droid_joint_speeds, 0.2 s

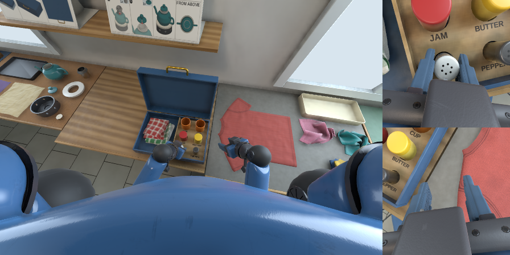R joints 7 -32 147 20 -85 -32, 337 -172 131, 51 28 -81, 47 -88 0, 50. L joints -31 -25 132 0 -79 0, 337 57 57, 40 -25 -88, -52 -85 1, 35. Torso joints 677. Base. Head 0 63. Camera 93 0 783, 45 0 -89, 0 -100 0

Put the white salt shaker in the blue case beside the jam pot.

[0.01, 0.00, 0.00, 0.01, 0.00, -0.01, 0.47, -0.01, 0.06, 0.22, -0.01, -0.28, 0.01, 0.47, 0.000, 0.000, 0.000, 0.00, 0.00, 0.00]
